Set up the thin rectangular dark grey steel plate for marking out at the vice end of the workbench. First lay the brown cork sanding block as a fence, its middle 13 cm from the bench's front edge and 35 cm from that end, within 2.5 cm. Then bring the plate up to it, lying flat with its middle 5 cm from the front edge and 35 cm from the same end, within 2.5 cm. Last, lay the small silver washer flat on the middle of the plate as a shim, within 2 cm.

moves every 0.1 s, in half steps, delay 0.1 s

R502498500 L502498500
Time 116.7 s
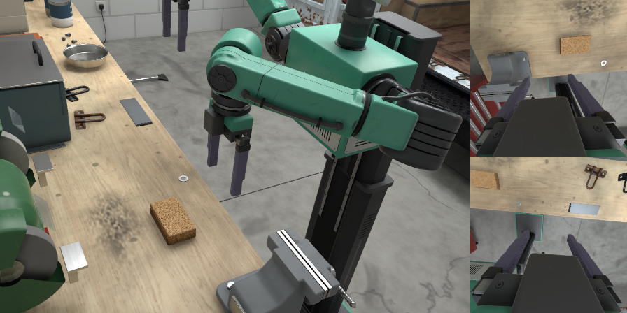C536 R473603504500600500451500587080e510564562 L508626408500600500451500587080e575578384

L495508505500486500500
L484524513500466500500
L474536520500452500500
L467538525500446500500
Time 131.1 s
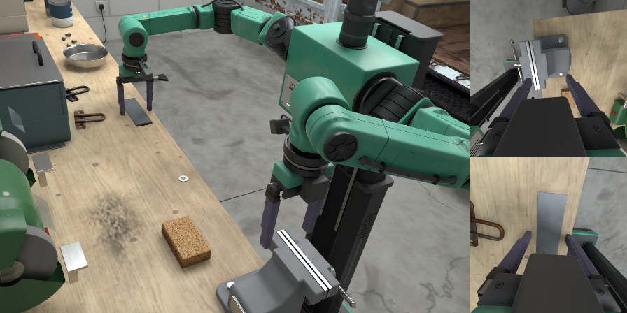C536 R442674538500600500587500549072e505606574 L534628376500600500413500451072e604586379

R502504500500500500466
hold
hold
hold
hold
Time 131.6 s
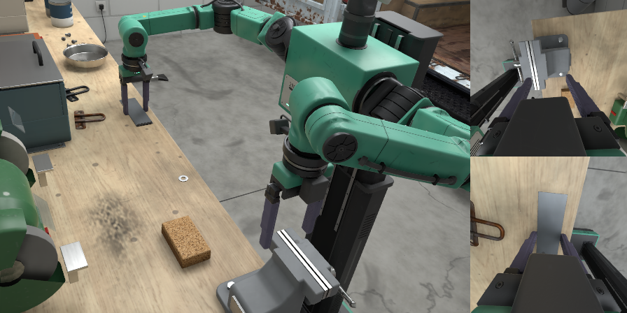C536 R442674538500600500587500549050e505606574 L534628376500600500413500451072e604586379

hold
R502502500
R502492500
R502478500
R505464497
R508462491
R507474493
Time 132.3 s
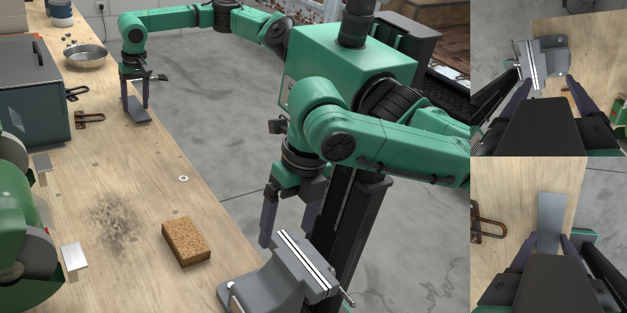C536 R443670538500600500587500549050e505605574 L534628376500600500413500451072e604586379

hold
hold
hold
hold
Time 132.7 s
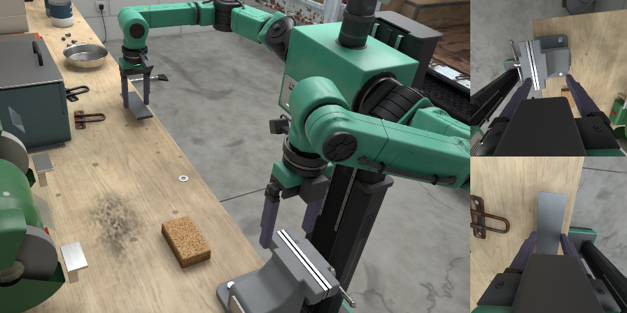C536 R443668537500600500587500549050e505605574 L534628376500600500413500451072e604586379

R516488478
R530482452
R543480428
R553484414
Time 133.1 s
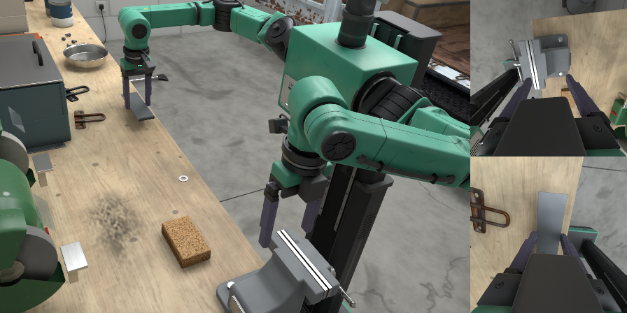C536 R447666530500600501587500549050e504605574 L534628376500600500413500451072e604586379

R557490406
R557494404
R557496404
R559498405
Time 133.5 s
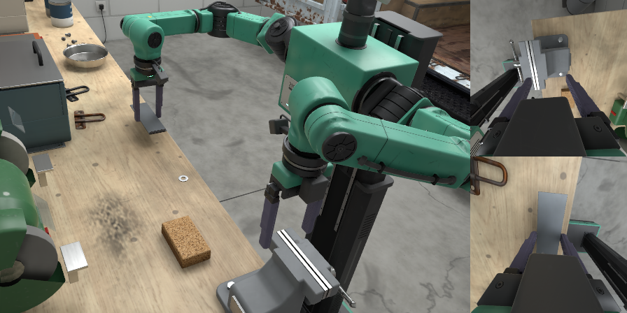C536 R460664507500600501587500549050e499612567 L534628376500600500413500451072e604586379

R559498405
R559498405
R557498404
R557498404e466520423
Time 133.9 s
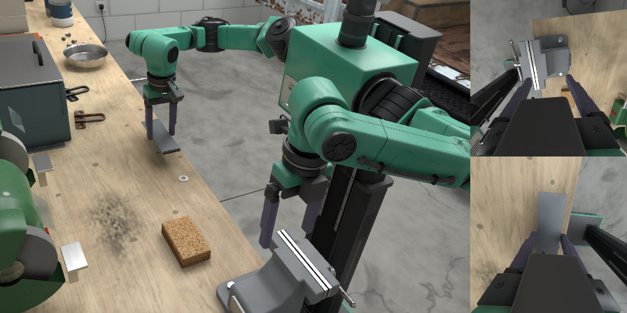C536 R470664489500600501587500549050e491620554 L534628376500600500413500451072e604586379

R557496404498500500500e467500421
R559496405e471492418
R559498406e476488413
R557498406e483492408
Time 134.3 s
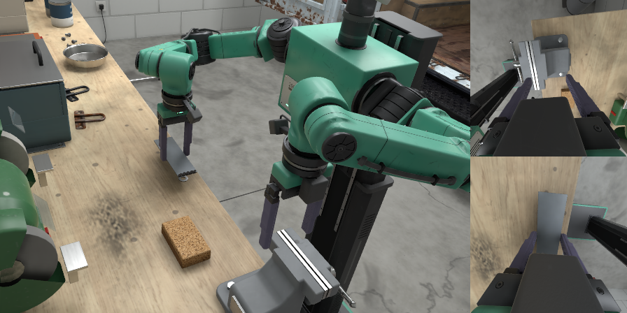C536 R484664465500600501587500549050e485619535 L534628376500600500413500451072e604586379

R557498406e490486405
R557498406e500490403
R555498406e511494400
R555498406
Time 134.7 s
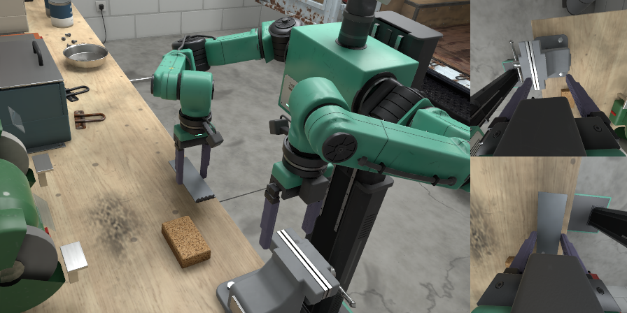C536 R494664447500600501587499549050e484617514 L534628376500600500413500451072e604586379

R557500406
R554502410
R546512423
R537526439
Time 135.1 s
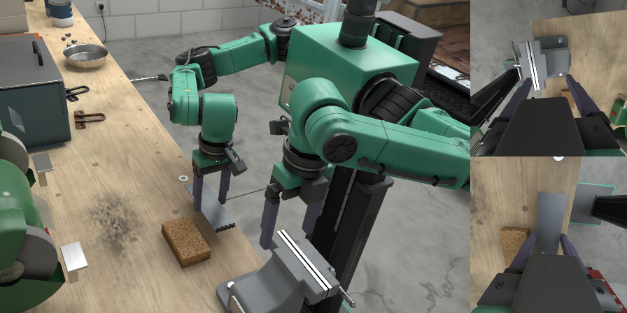C536 R506665427500600501587500549050e491616494 L534628376500600500413500451072e604586379

R522536463
R511538484
R500528498
R500516502
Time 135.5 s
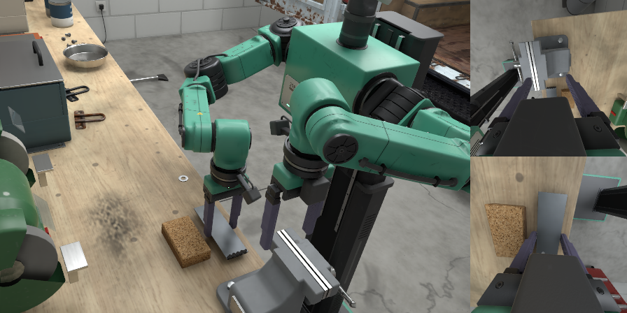C536 R510673419500600500587500549050e495618490 L534628376500600500413500451072e604586379

hold
R502500502
hold
hold
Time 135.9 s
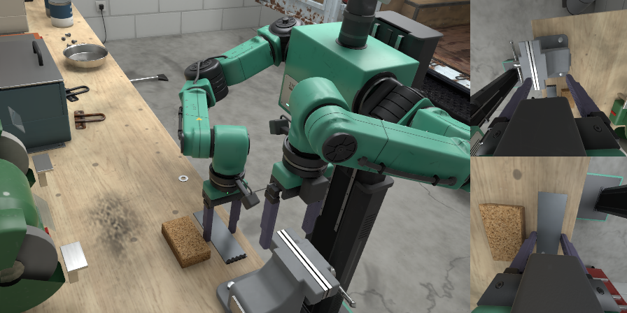C536 R510674419500600500587500549050e495619490 L534628376500600500413500451072e604586379

hold
hold
R502500502500500500510
R501500504500500500508
hold
